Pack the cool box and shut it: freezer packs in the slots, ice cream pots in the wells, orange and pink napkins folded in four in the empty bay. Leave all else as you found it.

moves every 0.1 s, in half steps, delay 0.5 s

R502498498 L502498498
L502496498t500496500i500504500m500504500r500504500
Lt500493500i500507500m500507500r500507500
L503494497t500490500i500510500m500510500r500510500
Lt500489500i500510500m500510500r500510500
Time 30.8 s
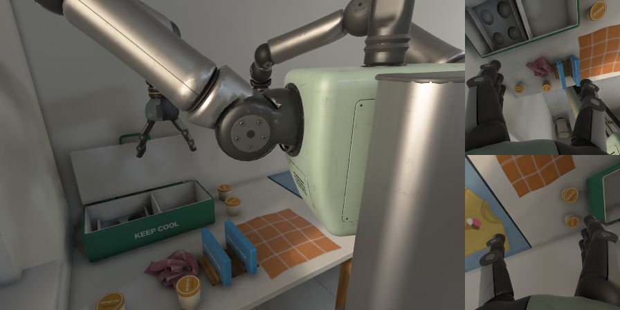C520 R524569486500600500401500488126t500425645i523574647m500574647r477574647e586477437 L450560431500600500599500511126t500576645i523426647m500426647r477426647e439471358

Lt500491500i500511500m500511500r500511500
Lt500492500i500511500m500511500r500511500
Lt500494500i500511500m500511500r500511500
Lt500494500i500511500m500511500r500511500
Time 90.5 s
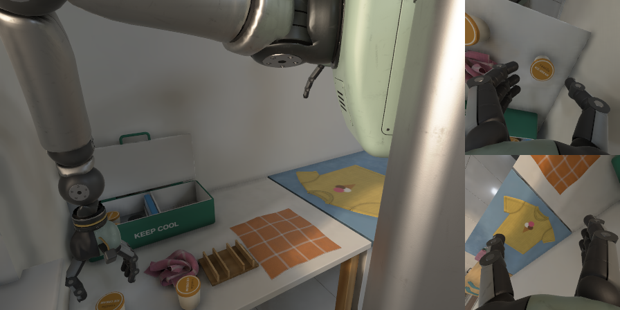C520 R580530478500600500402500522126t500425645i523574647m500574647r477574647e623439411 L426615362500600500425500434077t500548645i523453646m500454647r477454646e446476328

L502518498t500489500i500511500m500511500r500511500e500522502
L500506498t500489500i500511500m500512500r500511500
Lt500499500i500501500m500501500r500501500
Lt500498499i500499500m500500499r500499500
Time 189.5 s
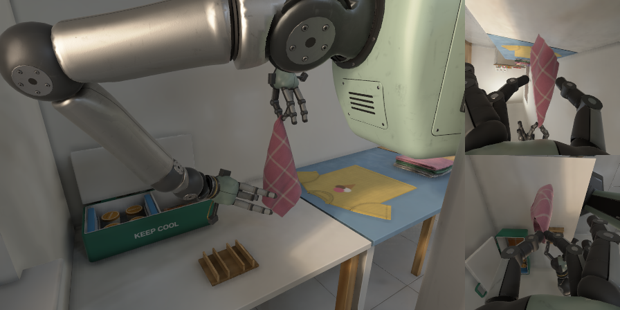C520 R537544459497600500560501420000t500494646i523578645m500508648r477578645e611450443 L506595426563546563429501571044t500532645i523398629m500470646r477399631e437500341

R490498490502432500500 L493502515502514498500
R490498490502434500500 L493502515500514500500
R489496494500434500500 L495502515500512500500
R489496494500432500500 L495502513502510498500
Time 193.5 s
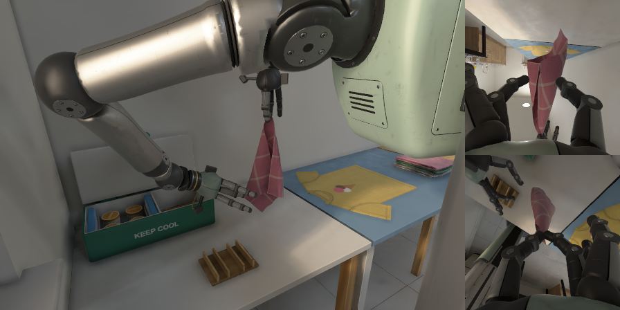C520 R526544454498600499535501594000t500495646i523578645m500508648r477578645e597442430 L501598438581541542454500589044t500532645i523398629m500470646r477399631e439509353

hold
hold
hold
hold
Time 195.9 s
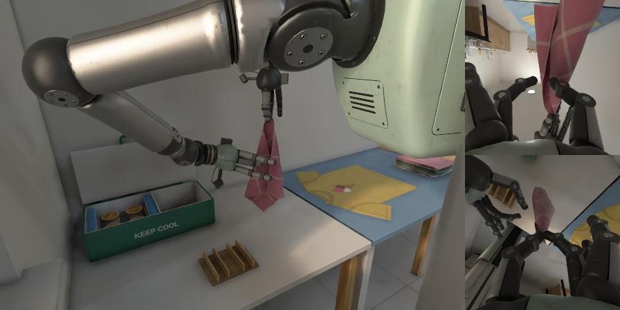C520 R526544454498600499535501594000t500495646i523578645m500508648r477578645e597442430 L517573441588526539459500591018t500519644i523398630m500483645r477399631e438504350

L532498511i500496496r500496497
L520498504
L508498500
Lt500501500r500499499
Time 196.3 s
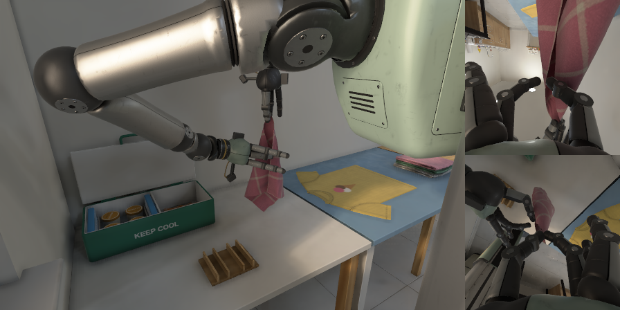C520 R526544454498600499535501594000t500495646i523578645m500508648r477578645e597442430 L527571444589524539460500592009t500515644i523402633m500489644r477400632e438507354

hold
hold
hold
hold
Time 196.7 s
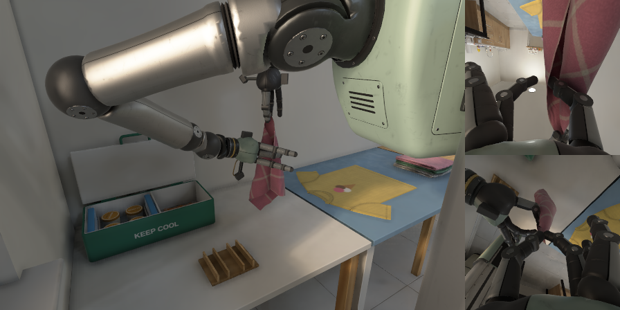C520 R526544454498600499535501594000t500495646i523578645m500508648r477578645e597442430 L532571446589525539460500591015t500517645i523401633m500485646r477398630e439510357

hold
hold
hold
hold
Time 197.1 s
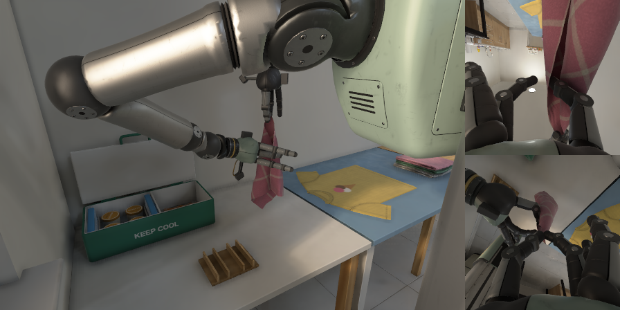C520 R526544454498600499535501594000t500495646i523578645m500508648r477578645e597442430 L532571446589524539460500591016t500518645i523401633m500484646r477397629e439510357

hold
hold
hold
hold
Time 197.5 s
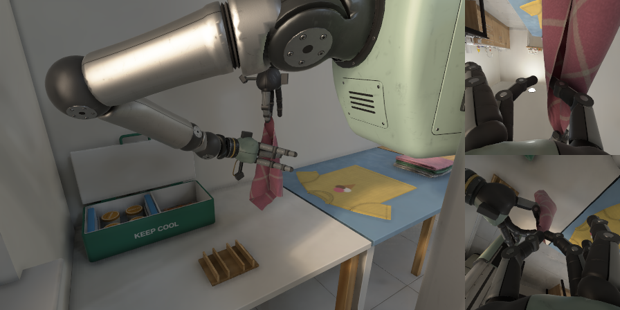C520 R526544454498600499535501594000t500495646i523578645m500508648r477578645e597442430 L532571446589525539460500591016t500518645i523401633m500484646r477397629e439510357

hold
hold
hold
hold
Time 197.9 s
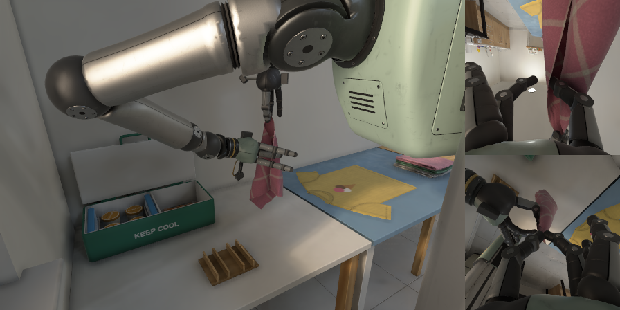C520 R526544454498600499535501594000t500495646i523578645m500508648r477578645e597442430 L532571446589525539460500591016t500518645i523401633m500484646r477397629e439510357

hold
hold
hold
hold
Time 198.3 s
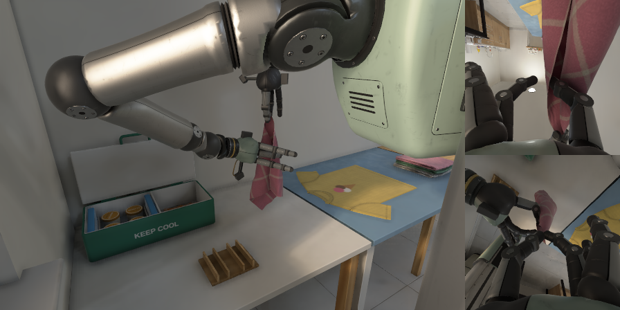C520 R526544454498600499535501594000t500495646i523578645m500508648r477578645e597442430 L532571446589525539460500591016t500518645i523401633m500484646r477397629e439510357

hold
hold
L501516496500502498500
L501534496501502496500
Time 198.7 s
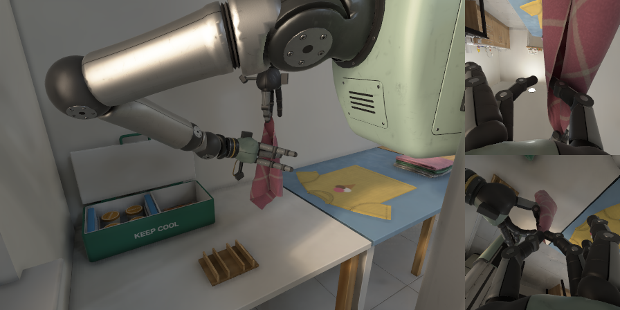C520 R526544454498600499535501594000t500495646i523578645m500508648r477578645e597442430 L532571446589525539460500591016t500518645i523401633m500484646r477397629e439510357

L501542496503500495500
L501544494e507520516
L499544494503500497500
L501542496503500495500
L502544492501500494500
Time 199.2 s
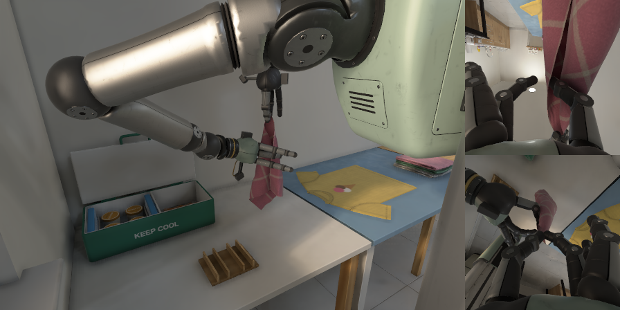C520 R526544454498600499535501594000t500495646i523578645m500508648r477578645e597442430 L532572446589524539460500592016t500518645i523401633m500484646r477397629e439511358

L501542494501500494500
L499542494503500495500
L499544494503500495500
L501544494503498495500
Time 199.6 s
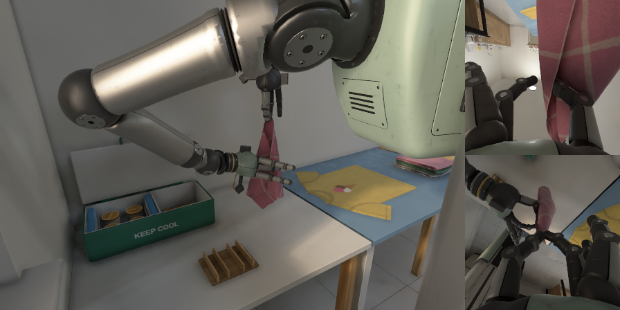C520 R526544454498600499535501594000t500495646i523578645m500508648r477578645e597442430 L531582446590520539460499592016t500518645i523401633m500484646r477397629e441516361

L501542494503498495500
L501538494503500495500
L501532496
L501518496500500498500
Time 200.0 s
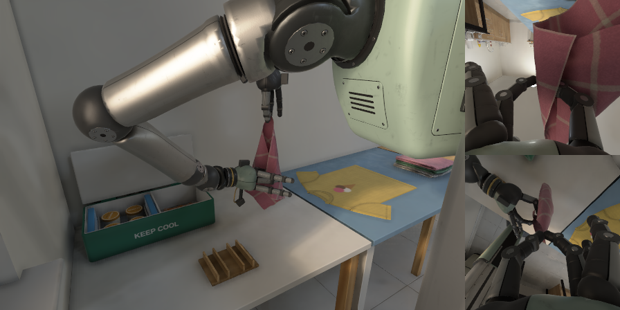C520 R526544454498600499535501594000t500495646i523578645m500508648r477578645e597442430 L531591445591515539460500592016t500518645i523401633m500484646r477397629e444523363

L502504498
L502500498
L502498498
hold
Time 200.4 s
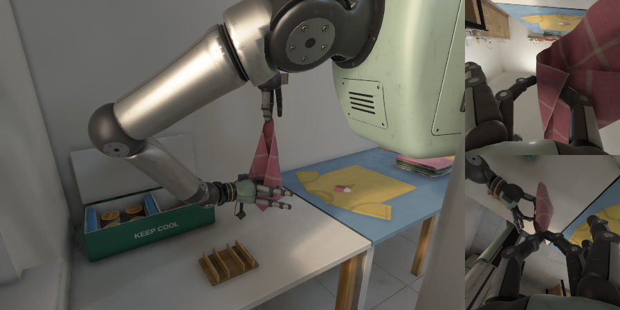C520 R526544454498600499535501594000t500495646i523578645m500508648r477578645e597442430 L530601444591510540460500592016t500518645i523401633m500484646r477397629e448530365

hold
hold
hold
hold
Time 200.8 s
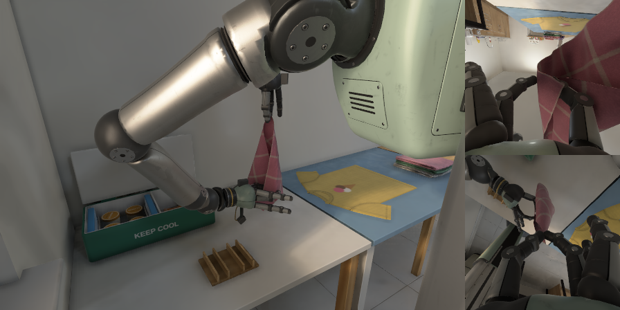C520 R526544454498600499535501594000t500495646i523578645m500508648r477578645e597442430 L530604444591509540460500592016t500518645i523401633m500484646r477397629e449533365

hold
hold
hold
hold
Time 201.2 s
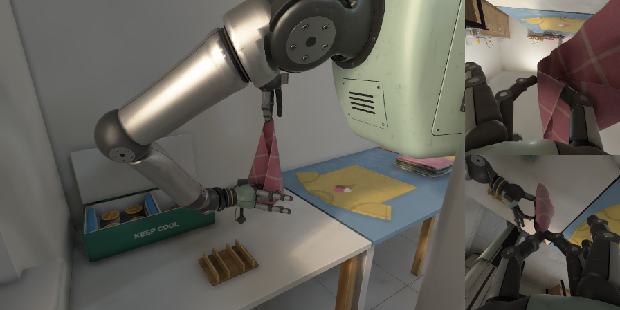C520 R526544454498600499535501594000t500495646i523578645m500508648r477578645e597442430 L530604444591509540460500592016t500518645i523401633m500484646r477397629e449533365

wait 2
L493498496
L485498495
L481498494
L483498494
hold
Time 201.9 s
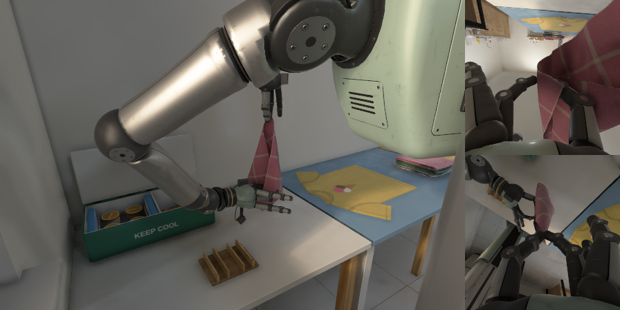C520 R526544454498600499535501594000t500495646i523578645m500508648r477578645e597442430 L530603444591509540460500592016t500518645i523401633m500484646r477397629e449533365

hold
L502498498
hold
hold
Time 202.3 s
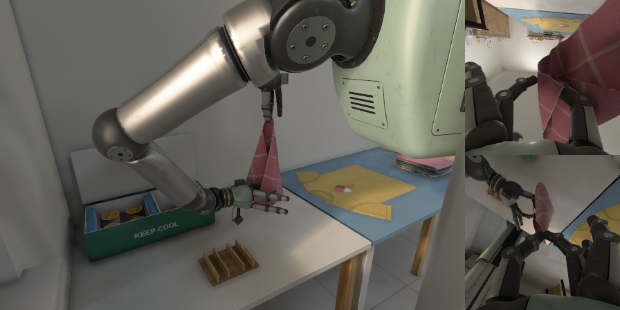C520 R526544454498600499535501594000t500495646i523578645m500508648r477578645e597442430 L527603443591509540460500592016t500518645i523401633m500484646r477397629e448532364

hold
hold
hold
hold
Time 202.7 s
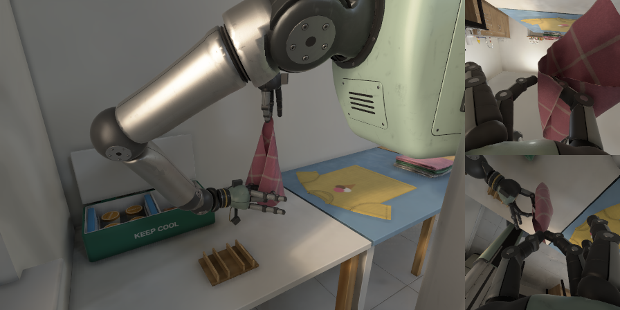C520 R526544454498600499535501594000t500495646i523578645m500508648r477578645e597442430 L526603443591509540460500592016t500518645i523401633m500484646r477397629e448531364

hold
hold
hold
hold
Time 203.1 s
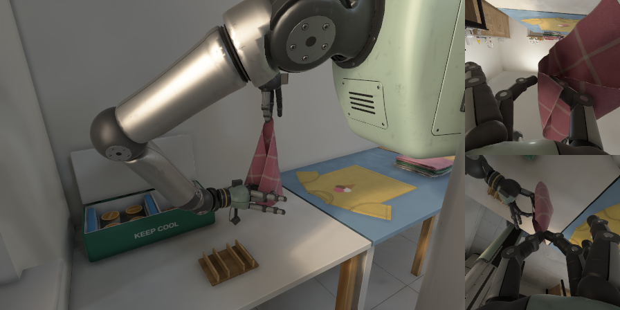C520 R526544454498600499535501594000t500495646i523578645m500508648r477578645e597442430 L526603443591509540460500592016t500518645i523401633m500484646r477397629e448531364

hold
hold
hold
hold
hold
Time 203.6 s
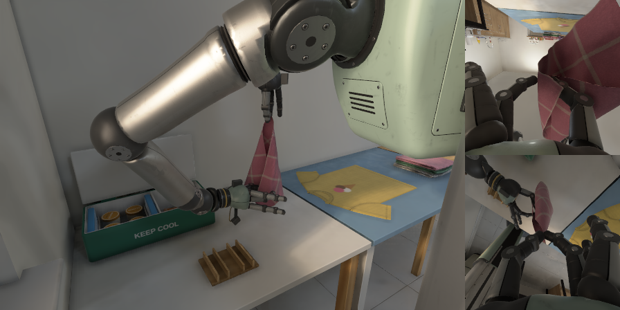C520 R526544454498600499535501594000t500495646i523578645m500508648r477578645e597442430 L526603443591509540460500592016t500518645i523401633m500484646r477397629e448531364

Lt500503500m500496500
L505498497t500506500m500493500
L505498495m500494500
L506498493
L506498493
L505498495
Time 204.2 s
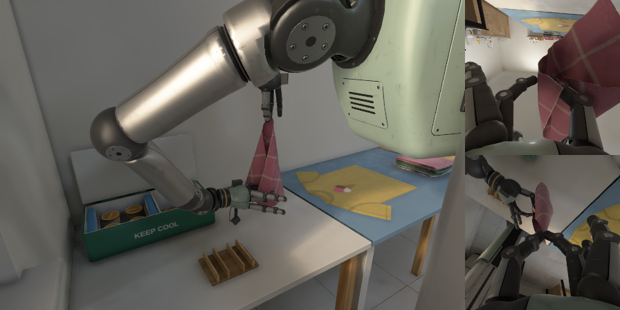C520 R526544454498600499535501594000t500495646i523578645m500508648r477578645e597442430 L526603443591509540460500592016t500518645i523401633m500484646r477397629e448531364

L505498497
hold
hold
hold
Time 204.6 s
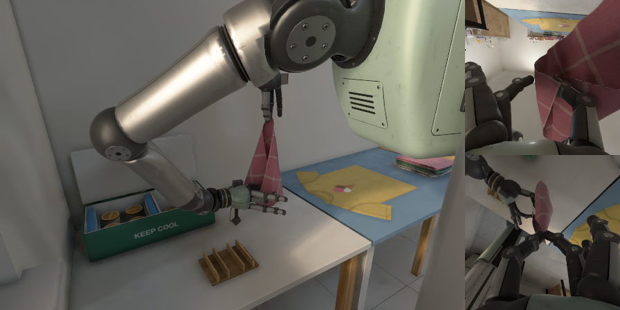C520 R526544454498600499535501594000t500495646i523578645m500508648r477578645e597442430 L526603442591509540460500592027t500523645i523401633m500478647r477397629e448531364

hold
hold
hold
L500500500500512500500
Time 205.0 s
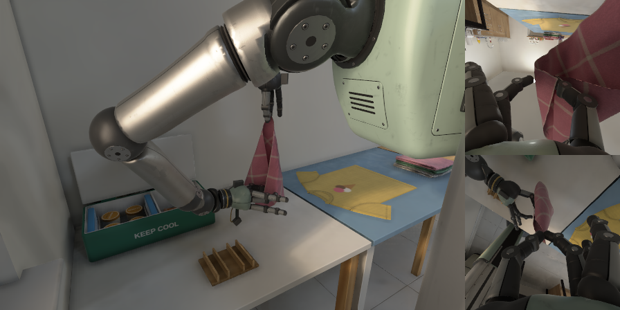C520 R526544454498600499535501594000t500495646i523578645m500508648r477578645e597442430 L526603442591509540460500592028t500524645i523401633m500478647r477397629e448531363

L496500501500526500500
L493500503500532500500
L493500503500534500500
L496500501500532500500
L496498501500526500500
L498498500500516500500
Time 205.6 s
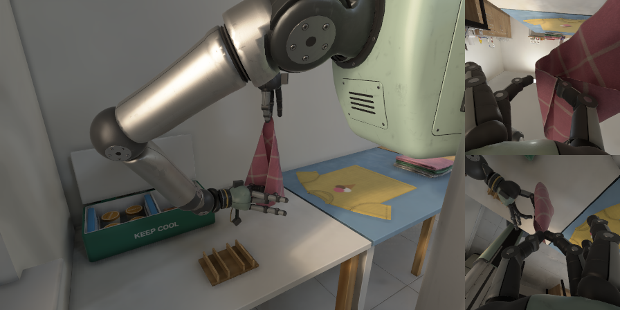C520 R526544453498600499535501594000t500495646i523578645m500508648r477578645e597442430 L526604441593509536463500593028t500524645i523401633m500478647r477397629e448531365

hold
L503498497
Lt500498500m500502500
Lt500495500m500505500
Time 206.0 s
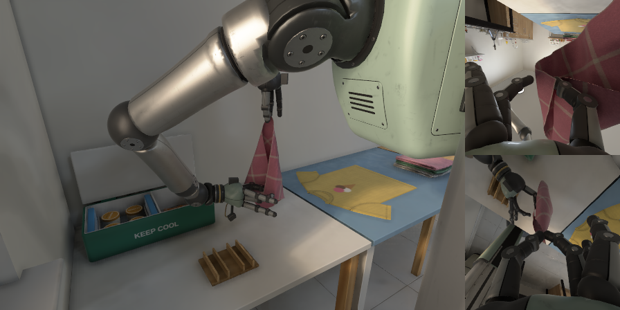C520 R526544454498600499535501594000t500495646i523578645m500508648r477578645e597442430 L525604442599508514486500599028t500524645i523401633m500478647r477397629e451530377

hold
Lt500495500m500505500
Lt500495500m500505500
Lt500495500m500505500
